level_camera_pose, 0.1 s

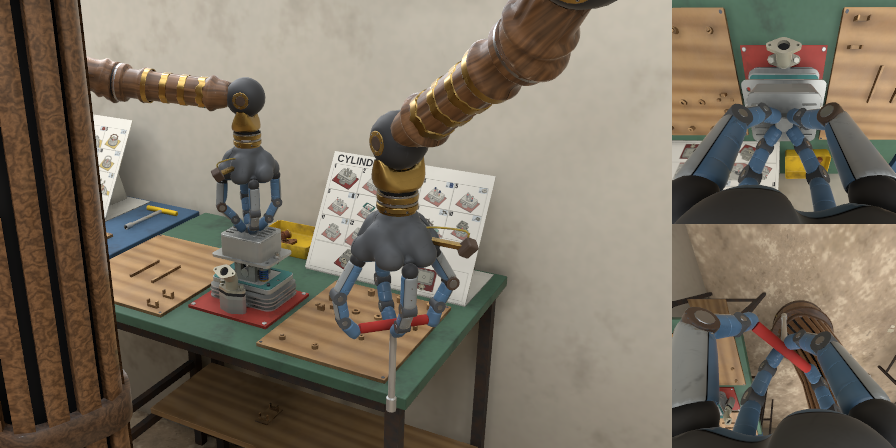R 86 568 1051, 0 100 0, -96 0 -28, 103, tips 0 -61 178, 14 0 178, 0 61 178, -13 0 178. L -188 633 1621, 0 100 -1, -96 0 -27, 19, tips 0 20 177, 20 0 177, 0 -19 177, -19 0 177. Base. Camera 807, 0 36 93, 100 0 0
R521642513500600500404500472103t500500500i500500500m500500500r500500500 L453658655500600499404500473019t500500500i500500500m500500500r500500500 B500500500

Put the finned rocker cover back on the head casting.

R521642513500600500404500472088t499530491i466500474m501459486r534500475 L453663655500600500404500473004t500476484i466503476m498534475r534500475
